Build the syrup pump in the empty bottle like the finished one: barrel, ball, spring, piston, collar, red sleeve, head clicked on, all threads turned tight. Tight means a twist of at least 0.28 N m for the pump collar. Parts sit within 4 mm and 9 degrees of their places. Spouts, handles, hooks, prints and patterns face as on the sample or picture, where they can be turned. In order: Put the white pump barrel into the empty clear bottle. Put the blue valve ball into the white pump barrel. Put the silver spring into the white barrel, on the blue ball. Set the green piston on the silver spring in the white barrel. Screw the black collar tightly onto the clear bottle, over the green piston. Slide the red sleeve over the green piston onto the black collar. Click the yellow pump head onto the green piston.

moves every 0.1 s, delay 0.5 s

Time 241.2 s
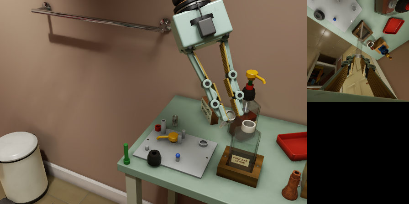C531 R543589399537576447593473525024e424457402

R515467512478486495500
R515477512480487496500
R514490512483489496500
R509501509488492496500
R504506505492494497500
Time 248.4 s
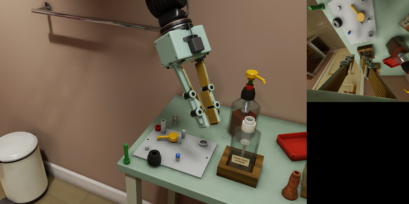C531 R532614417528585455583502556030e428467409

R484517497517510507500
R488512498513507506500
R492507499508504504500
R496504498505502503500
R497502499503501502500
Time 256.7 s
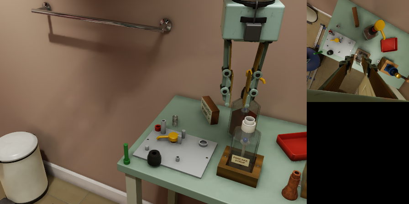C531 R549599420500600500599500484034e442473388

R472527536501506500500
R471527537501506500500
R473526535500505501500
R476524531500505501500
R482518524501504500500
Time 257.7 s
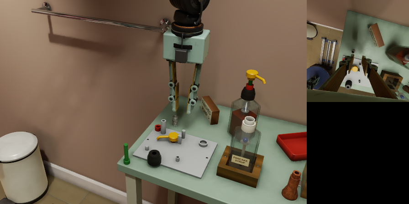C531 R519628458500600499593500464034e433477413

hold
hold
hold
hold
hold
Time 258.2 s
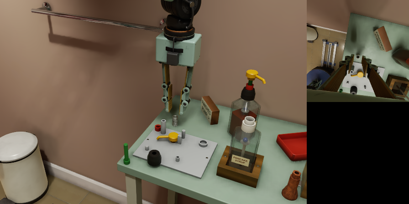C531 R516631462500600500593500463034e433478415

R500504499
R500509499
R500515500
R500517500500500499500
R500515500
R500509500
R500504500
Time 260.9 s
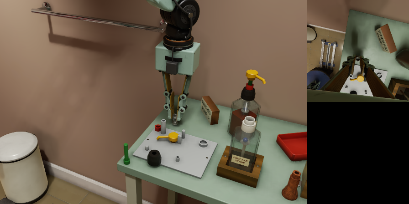C531 R517635462501600500593499463018e434479415

R527471465
R527470465
R527470464
R527470465
R528470465
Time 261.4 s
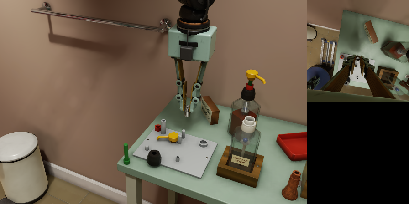C531 R528618447500600501593500463018e436473402

R528472465
R528473464
R527475464
R524481469
R519490475
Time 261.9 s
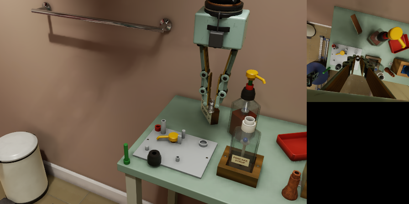C531 R542602428500600501593500463018e440472390

R513499484
R507504492
R502505498
R500504500
hold
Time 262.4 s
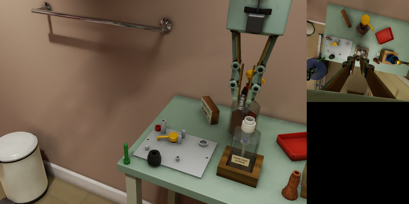C531 R556589410500600501593501463018e446476380

hold
hold
hold
hold
R500504501
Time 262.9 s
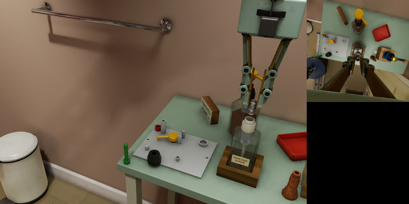C531 R559590406500600500593500463018e447477379

R501507501
R501509501
R500508500
hold
R500501500
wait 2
R500503500
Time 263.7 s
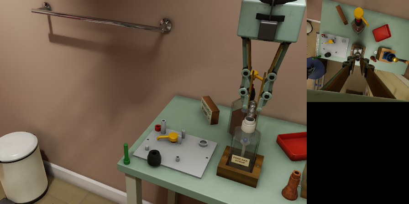C531 R559593407500600500593500463018e448479380

R500506500
R500511500
R500512500
R500512500
R500509500
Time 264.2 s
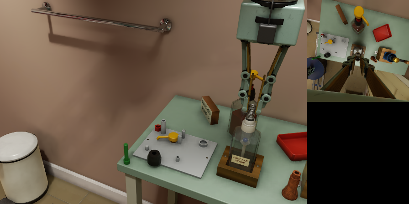C531 R559594407500600500593500463018e448479380

R500505500
hold
hold
R500500500500500500516
hold
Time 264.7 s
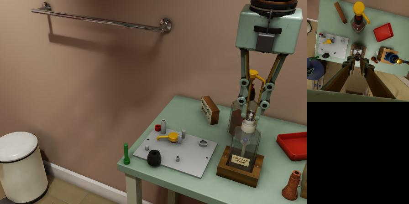C531 R559599407500600500593500463018e449481380

hold
hold
hold
hold
hold
hold
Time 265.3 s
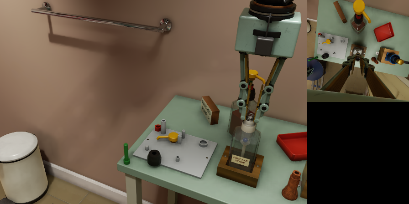C531 R559600407500600500593500463023e449481380

R500494500
R498488500500500500494
R489480501
R479479502
R466490504
R456506505
R451517505
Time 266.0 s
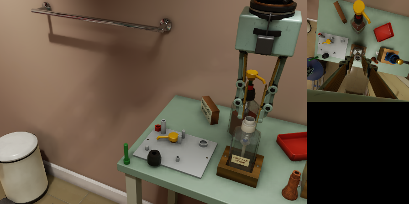C531 R559598407500600500593500463034e448480380

R451518504
R452519505
R451520505
R451519505500499502500
R452519504
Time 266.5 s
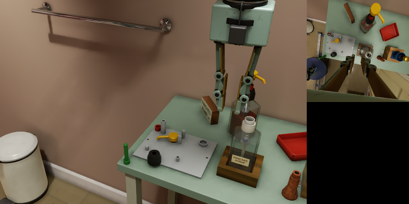C531 R540597409501600500593499463028e436461380

R452519505
R452520505
R452520505
R453519505
R456518504
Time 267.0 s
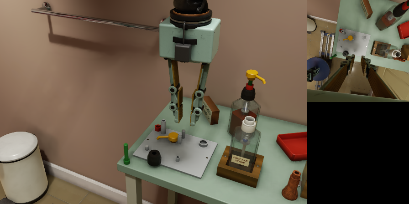C531 R514607411502600500593498463028e425449383

R461516503
R471512503
R481508502
R489505501
R494502501
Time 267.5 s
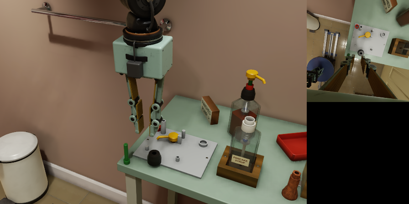C531 R488618414502600500593498463028e417442387

R497501500
hold
hold
hold
hold
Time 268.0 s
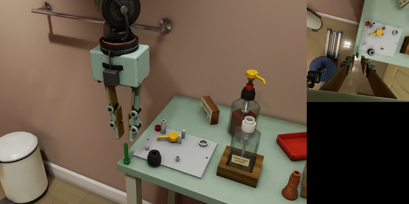C531 R478622415501600500593499463028e414441389

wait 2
R500505500
R500511500
R500518500
R500521500501500500500
R500518500
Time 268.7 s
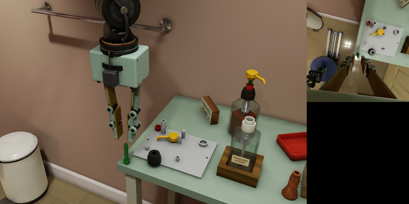C531 R478622415500600500593500463028e415441389

R500512500
R500505500
hold
R500500500
hold
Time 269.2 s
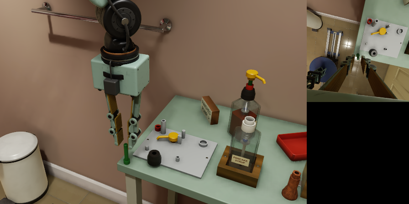C531 R478630415500600501593501463028e420447390

R500500500500500500480
hold
hold
hold
hold
hold
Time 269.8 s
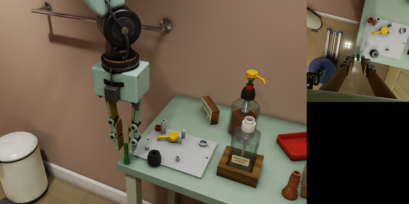C531 R478632415500600501593500463028e420448391

hold
hold
hold
hold
R500500500500500500497
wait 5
R500494500
R501487500
R508477499
R518472498
R531471497
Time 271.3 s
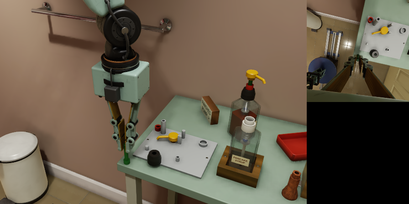C531 R478632415500600501593500463010e420447390

R541472496500499501500
R546474495
R547474496500499500500
R547474496
R546475495
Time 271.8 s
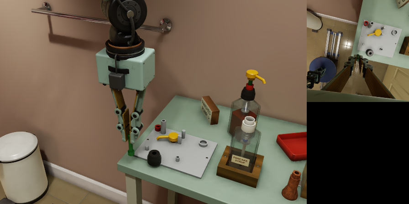C531 R485620414500600501593500463010e417443387

R547475495500499498500
R547474495
R547474496500499498500
R547475496
R546474496499499499500
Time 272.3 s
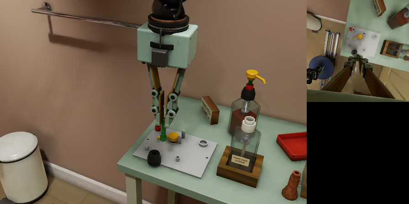C531 R510606412498600501594502465010e424448382

R547476495
R548478496500499498500
R546480496
R541486497
R533494497
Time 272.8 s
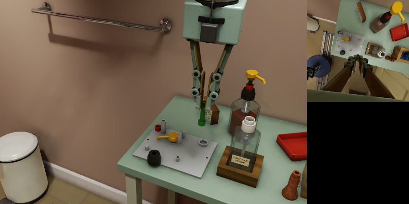C531 R534591409498600501594502467010e433457380

R521501498500499499500
R511505500
R505506501
R501504500
R500502500
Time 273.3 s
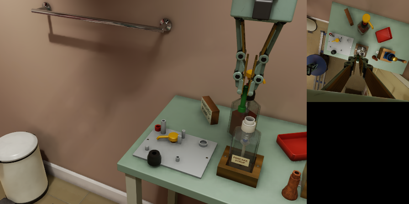C531 R556582407498600500595502467010e445474379

R500501500500500499500
hold
hold
hold
hold
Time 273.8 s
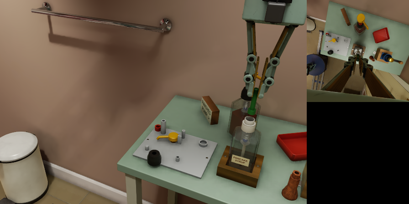C531 R559583407499600500595501468010e447477379

R500502501
R500505502
R500511501
R499516501
R499518500
R500517500
R500514500
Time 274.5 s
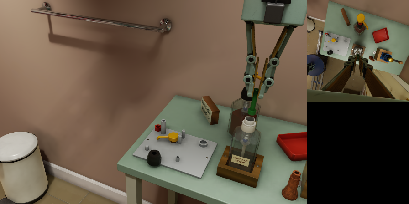C531 R559584407500600500595500468010e447477379

R500513500
hold
R500505500
hold
hold
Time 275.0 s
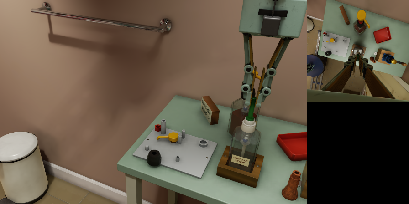C531 R559591407500600500595500468010e448479379

R500505500
R500507500
R500508500
R500508500
hold
hold
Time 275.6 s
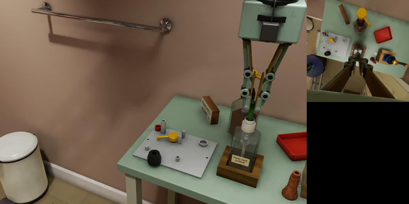C531 R559593407500600500595500468010e448480380

R500503500
R500501500500500500516
hold
hold
R500500500
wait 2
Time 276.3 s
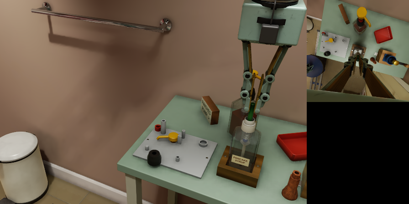C531 R559594407500600500595501468010e448480380

hold
hold
R500494500
R499486500500500500530
R495473501
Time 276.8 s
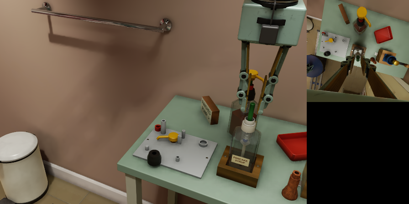C531 R559594407500600500595500468027e448480380

R488467502500499500500
R472482503
R458505504
R454525505500499500500
R457532505
R459536505500499501500
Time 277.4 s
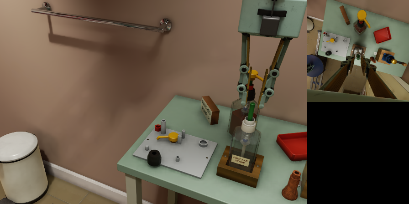C531 R558586407500600501595500468038e445474379

R460537505
R460537505500499502500
R460538504
R460537505500499501500
R459536505500499501500
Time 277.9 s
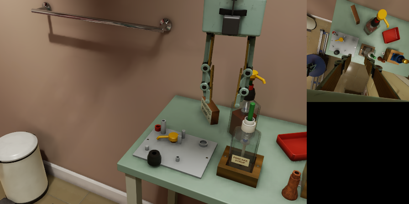C531 R536594410501600501595499470057e432457381

R461535505500499501500
R465534503
R472526503
R480518502
R489509501
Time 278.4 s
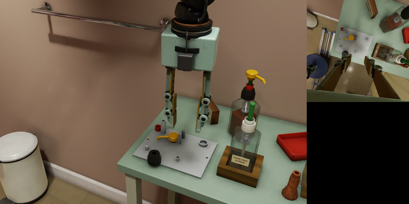C531 R515614412501600501596499472057e428453385

R494505501500499501500
R497503500
hold
R500500500
hold
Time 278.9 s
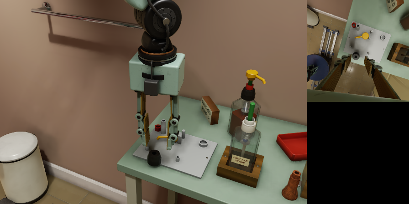C531 R499628414501600500596499472057e427454388

R500500500
hold
hold
R500506500
R500513500
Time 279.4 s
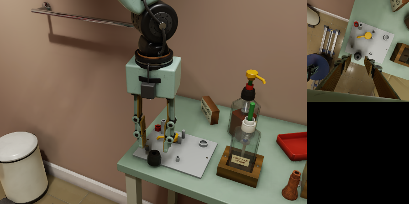C531 R498629414500600500596500473057e427454388

R500521499
R500524499
R500522500
R500515500500500500500
R500506500
hold
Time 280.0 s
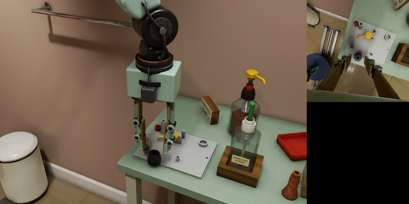C531 R498634414500600500596500473057e430457389

hold
hold
R500500500500500500476
hold
hold
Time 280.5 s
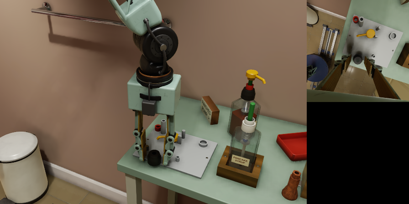C531 R498641414500600500596500473057e433462390

hold
hold
hold
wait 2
R500500500500500500490
hold
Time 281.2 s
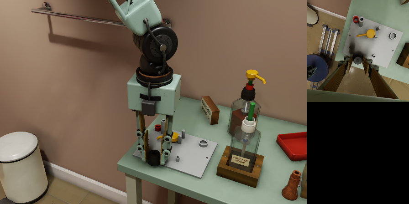C531 R498641414500600500596500473040e433462390

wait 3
R500494500
R500486500500499500500
R502474500500493500500
R506465499500486500500
R514457498500477501500
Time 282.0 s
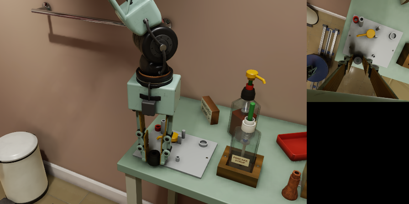C531 R498641414500600500596500473040e433462390

R523454497500471501500
R532456497500469501500
R536460496500469500500
R541465495500468499500
R545467495500468499500
